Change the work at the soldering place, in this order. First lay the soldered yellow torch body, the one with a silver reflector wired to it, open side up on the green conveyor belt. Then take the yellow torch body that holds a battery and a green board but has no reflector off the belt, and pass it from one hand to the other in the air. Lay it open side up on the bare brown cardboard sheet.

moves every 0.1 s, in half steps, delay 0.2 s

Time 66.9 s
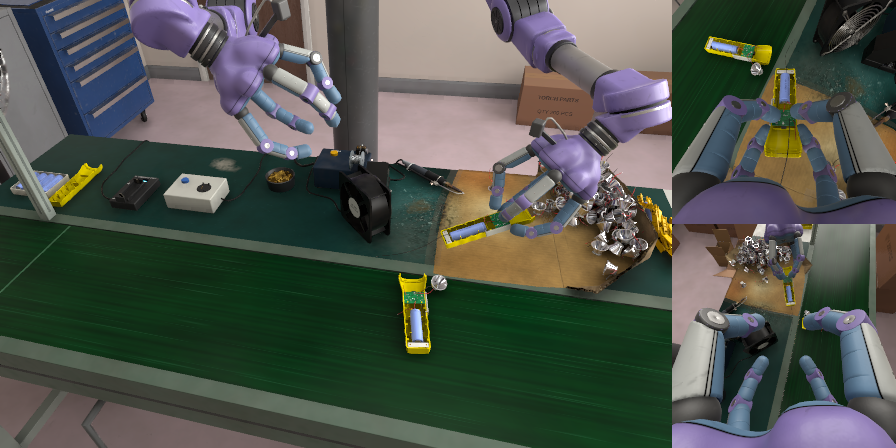C540 R485592426574567501451555433081t500450679i550500679m500550679r450500679 L571643423433574492438450561037t500526673i520500670m507469675r471507675

L519540501
L506542502
L500536500500500500500
L498528499
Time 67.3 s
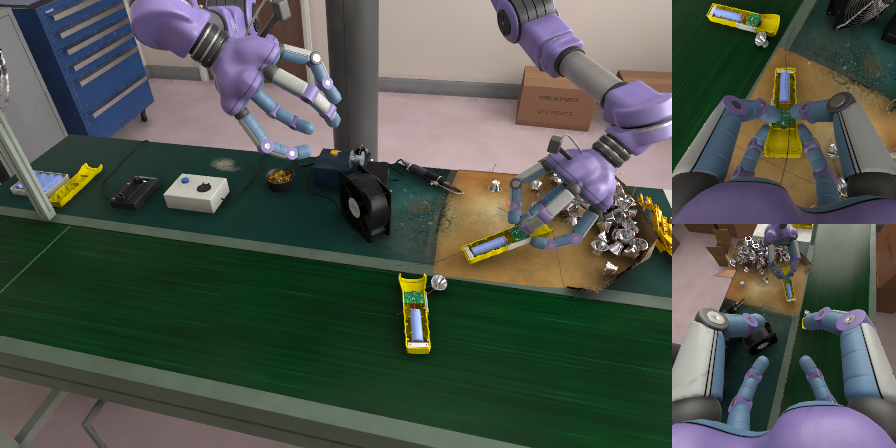C540 R485592426574567501451555433081t500450679i550500679m500550679r450500679 L580653424435574486434453558037t500526673i520500670m507469675r471507675

L500520500
L500514500
L501508498
L500508500
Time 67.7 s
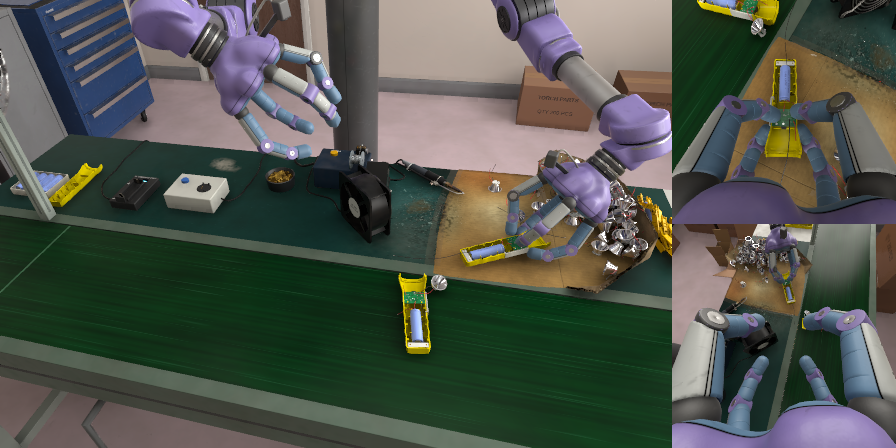C540 R485592426574567501451555433081t500450679i550500679m500550679r450500679 L580659424434574486434452558036t500526673i520500670m507470675r471507675

hold
hold
hold
hold
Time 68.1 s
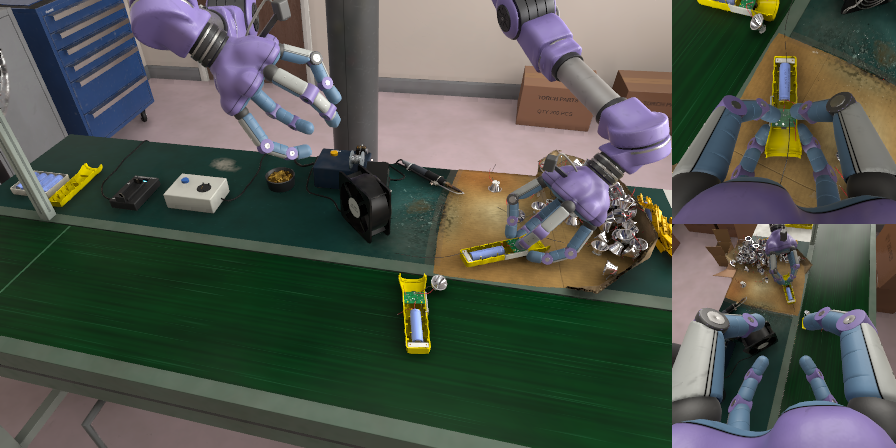C540 R485592426574567501451555433081t500450679i550500679m500550679r450500679 L580661424435574486434453558036t500526673i520500670m507470675r471507675

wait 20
L498500499t500502500i502500501m496509496r508496496
L498498499t500508503i510500505m496500500r500496500
L494492498t500517505i522500507m496488503r487496503
L493486497t500515505i521500507m493487504r486493504
L490486498t500516503i521500504m495481503r480495503
